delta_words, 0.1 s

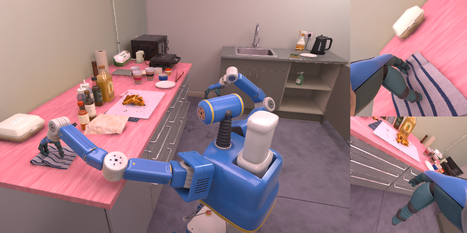R 251 614 1312, 0 100 0, -75 0 67, 96, tips 15 -12 123, 21 106 124, 4 106 125. L -615 704 864, 0 100 1, 97 0 -22, 73, tips 14 -2 124, 21 -93 126, 5 -87 125. Base. Camera 1136, 0 49 87, 100 0 0

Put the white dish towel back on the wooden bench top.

R left 2 away 1 tipaway 0 L right 18 down 8 near 11 tipaway 0 close 1t500497500i500499500m500497501 B500500500
